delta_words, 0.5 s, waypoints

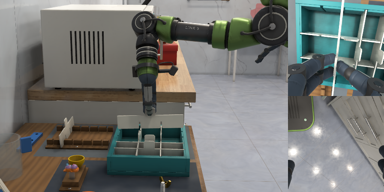R 495 279 1481, -28 94 19, -77 -34 54, 126, tips 0 -75 146, 12 74 147, -12 74 147. L 18 336 1122, 6 99 9, -4 10 -99, 0, tips 0 7 144, 12 -7 146, -12 -8 146. Base. Camera 470, 0 25 97, 100 -1 0

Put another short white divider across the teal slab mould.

Ri500500500m500500500 L left 1 down 16 tipnear 1t500483491i500517492m500515493 B500500500
